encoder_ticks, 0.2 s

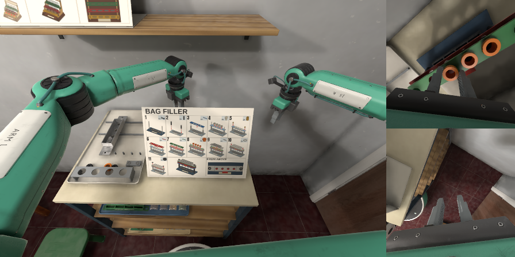R joints 89 61 -93 92 -91 86 -1, 616 -418 158, 1 0 -100, 53 -85 0, 27. L joints 91 7 -99 56 -84 83 -2, 733 13 151, 0 0 -100, -78 -63 0, 32. Torso joints 656. Base. Camera 137 -9 628, 69 -6 -72, -8 -100 0
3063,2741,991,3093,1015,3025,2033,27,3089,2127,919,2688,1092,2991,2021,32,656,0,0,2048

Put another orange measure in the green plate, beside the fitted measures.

3063,2741,991,3093,1015,3025,2033,27,3084,2127,916,2689,1089,2987,2022,22,656,0,0,2048
